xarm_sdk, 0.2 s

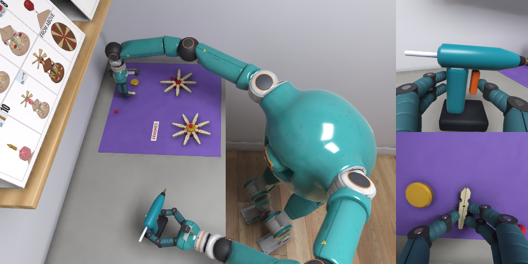R 534 -638 17, 1 0 -100, 36 93 0, 9, tips 0 -13 145, 12 17 147, -12 11 146. L 630 28 115, 67 -74 -8, -74 -67 -1, 46, tips 0 33 146, 12 -31 147, -12 -31 147. Base. Camera 633 372 1067, -24 -52 -82, -90 43 -1
right.set_servo_cartesian([533.6, -638.1, 16.9, 179.8, 0.6, 158.6])
right.set_gripper_position(61)
right.move_thumb(0.0, -12.6, 145.3)
right.move_index(11.5, 16.7, 146.8)
right.move_middle(-11.5, 10.5, 146.3)
left.set_servo_cartesian([629.9, 28.2, 115.4, -170.0, -85.2, -57.7])
left.set_gripper_position(312)
left.move_thumb(0.0, 32.5, 145.8)
left.move_index(11.5, -30.5, 146.9)
left.move_middle(-11.5, -31.1, 147.1)
base.move(0.0, 0.0, 0.0)

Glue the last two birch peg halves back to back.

right.set_servo_cartesian([533.6, -638.2, 16.9, 180.1, 0.6, 158.6])
right.set_gripper_position(0)
right.move_thumb(0.0, -11.6, 144.8)
right.move_index(11.5, 15.2, 146.3)
right.move_middle(-11.5, 9.5, 145.9)
left.set_servo_cartesian([629.9, 27.6, 115.9, -169.9, -85.2, -57.8])
left.set_gripper_position(211)
left.move_thumb(0.0, 27.0, 144.8)
left.move_index(11.5, -26.0, 146.3)
left.move_middle(-11.5, -26.5, 146.5)
